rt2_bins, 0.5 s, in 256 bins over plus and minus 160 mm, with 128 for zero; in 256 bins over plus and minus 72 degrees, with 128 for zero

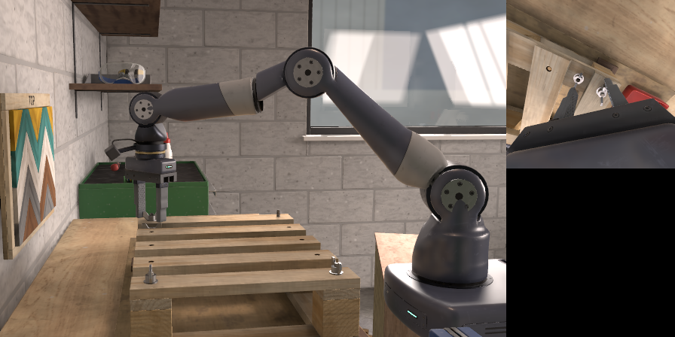R 648 -189 152, 1 -1 -100, 68 -74 1, 54. Base. Camera 634 1035 403, -16 -98 -13, -99 17 1

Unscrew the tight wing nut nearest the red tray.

0 91 123 128 128 128 137 131 128 128 128
